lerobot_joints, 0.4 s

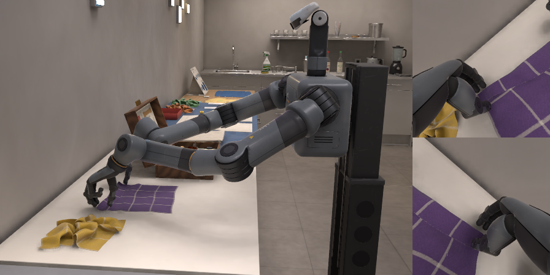R joints 57 33 -62 72 36 -59 58, 736 -108 878, 1 1 -100, 100 -2 1, 30, tips 17 24 124, 26 70 125, 6 70 125, -13 40 66. L joints 52 30 -49 69 36 -58 39, 742 125 877, 0 -2 -100, -99 12 0, 30, tips 17 -24 123, 26 -70 125, 6 -70 125, -13 -40 66. Torso joints 663. Base. Camera 372 1586 1415, 2 -98 -21, -100 -3 1
{"right_j1.pos": 57.3, "right_j2.pos": 33.2, "right_j3.pos": -62.0, "right_j4.pos": 71.7, "right_j5.pos": 35.7, "right_j6.pos": -58.7, "right_j7.pos": 57.8, "right_grip.pos": 31, "right_thumb_x.pos": 17.0, "right_thumb_y.pos": 23.7, "right_thumb_z.pos": 123.5, "right_index_x.pos": 25.6, "right_index_y.pos": 69.5, "right_index_z.pos": 125.0, "right_middle_x.pos": 5.6, "right_middle_y.pos": 69.9, "right_middle_z.pos": 124.8, "right_ring_x.pos": -13.1, "right_ring_y.pos": 40.4, "right_ring_z.pos": 66.4, "left_j1.pos": 51.7, "left_j2.pos": 29.8, "left_j3.pos": -48.6, "left_j4.pos": 68.9, "left_j5.pos": 35.8, "left_j6.pos": -58.1, "left_j7.pos": 38.8, "left_grip.pos": 31, "left_thumb_x.pos": 16.8, "left_thumb_y.pos": -23.7, "left_thumb_z.pos": 123.5, "left_index_x.pos": 25.6, "left_index_y.pos": -69.9, "left_index_z.pos": 124.8, "left_middle_x.pos": 5.6, "left_middle_y.pos": -69.8, "left_middle_z.pos": 124.8, "left_ring_x.pos": -13.1, "left_ring_y.pos": -40.2, "left_ring_z.pos": 66.3, "t1.pos": 662.8, "forward.pos": 0.0, "left.pos": 0.0, "turn_left.pos": 0.0}

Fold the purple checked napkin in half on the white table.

{"right_j1.pos": 57.7, "right_j2.pos": 33.4, "right_j3.pos": -61.6, "right_j4.pos": 72.4, "right_j5.pos": 36.0, "right_j6.pos": -59.5, "right_j7.pos": 57.7, "right_grip.pos": 31, "right_thumb_x.pos": 17.0, "right_thumb_y.pos": 23.1, "right_thumb_z.pos": 124.3, "right_index_x.pos": 25.6, "right_index_y.pos": 69.7, "right_index_z.pos": 125.0, "right_middle_x.pos": 5.6, "right_middle_y.pos": 70.1, "right_middle_z.pos": 124.8, "right_ring_x.pos": -13.3, "right_ring_y.pos": 40.3, "right_ring_z.pos": 66.6, "left_j1.pos": 52.0, "left_j2.pos": 30.0, "left_j3.pos": -48.3, "left_j4.pos": 69.6, "left_j5.pos": 36.1, "left_j6.pos": -59.0, "left_j7.pos": 38.9, "left_grip.pos": 31, "left_thumb_x.pos": 16.8, "left_thumb_y.pos": -23.0, "left_thumb_z.pos": 123.3, "left_index_x.pos": 25.5, "left_index_y.pos": -70.2, "left_index_z.pos": 124.8, "left_middle_x.pos": 5.6, "left_middle_y.pos": -69.7, "left_middle_z.pos": 124.4, "left_ring_x.pos": -13.5, "left_ring_y.pos": -40.2, "left_ring_z.pos": 66.5, "t1.pos": 662.9, "forward.pos": 0.0, "left.pos": 0.0, "turn_left.pos": 0.0}
